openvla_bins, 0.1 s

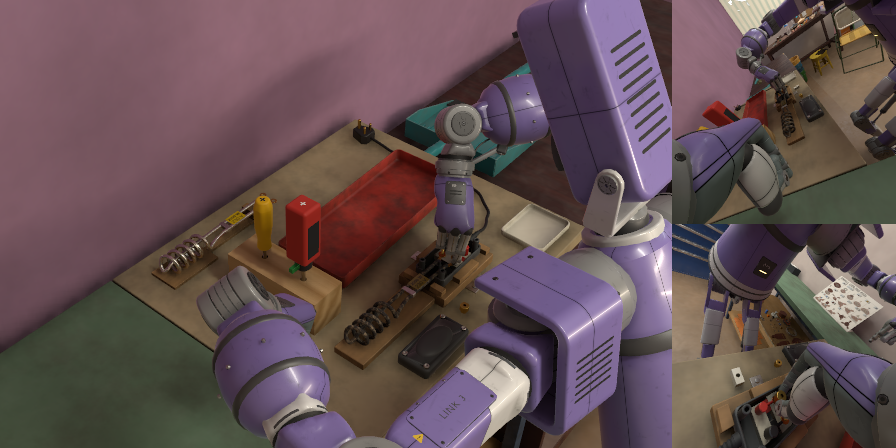R 206 50 1542, -3 77 64, -7 64 -77, 2, tips 13 36 123, 16 60 125, 7 44 65, -10 41 57. L -60 191 1241, -3 77 64, -49 55 -68, 0, tips 21 -44 80, 17 -46 124, 6 -44 75, -10 -40 66. Base. Camera 1926, 2 -77 -64

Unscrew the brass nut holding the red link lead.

128 128 128 129 95 102 0 128 128 128 128 128 128 128 128 128 128 128 128 128 128 128 128 128 128 0 128 128 128 128 128 128 128 128 128 128 128 128 128 128 128
